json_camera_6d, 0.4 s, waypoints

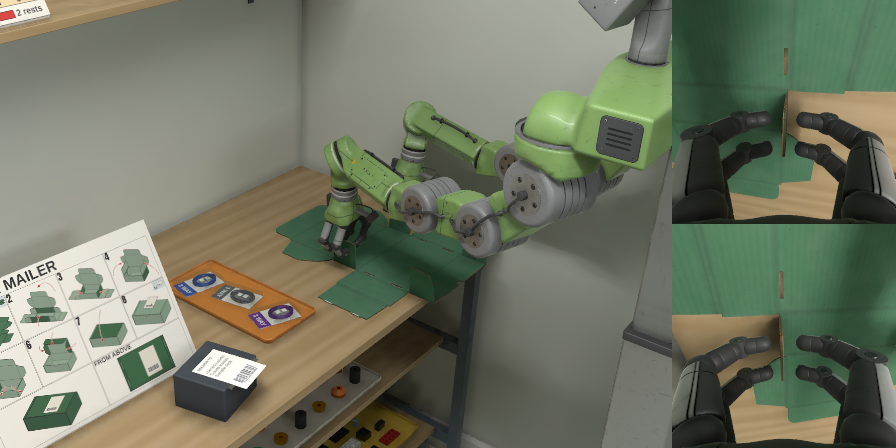R 165 -25 2261, -15 90 40, -61 24 -76, 24, tips 18 -20 130, 18 20 131, -18 20 131, -18 -20 131. L 22 56 2102, 2 81 59, -63 47 -62, 23, tips 18 20 131, 18 -20 131, -18 -20 130, -18 20 131. Base. Camera 1091, 3 -88 -47
{"right": {"position": [0.165, -0.025, 2.261], "rotation": [0.780, 0.360, -0.511, -0.606, 0.236, -0.760], "gripper": 0.024, "thumb": [0.018, -0.020, 0.130], "index": [0.018, 0.020, 0.131], "middle": [-0.018, 0.020, 0.131], "ring": [-0.018, -0.020, 0.131]}, "left": {"position": [0.022, 0.056, 2.102], "rotation": [0.780, 0.356, -0.515, -0.626, 0.468, -0.624], "gripper": 0.023, "thumb": [0.018, 0.020, 0.131], "index": [0.018, -0.020, 0.131], "middle": [-0.018, -0.020, 0.130], "ring": [-0.018, 0.020, 0.131]}, "base": [0.000, 0.000, 0.000]}

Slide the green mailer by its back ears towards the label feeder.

{"right": {"position": [0.161, -0.016, 2.270], "rotation": [0.782, 0.371, -0.501, -0.611, 0.294, -0.735], "gripper": 0.024, "thumb": [0.018, -0.020, 0.130], "index": [0.018, 0.019, 0.131], "middle": [-0.018, 0.021, 0.131], "ring": [-0.018, -0.021, 0.132]}, "left": {"position": [0.017, 0.066, 2.109], "rotation": [0.776, 0.371, -0.509, -0.630, 0.417, -0.656], "gripper": 0.024, "thumb": [0.018, 0.019, 0.131], "index": [0.018, -0.019, 0.130], "middle": [-0.018, -0.020, 0.130], "ring": [-0.018, 0.020, 0.131]}, "base": [0.000, 0.000, 0.000]}
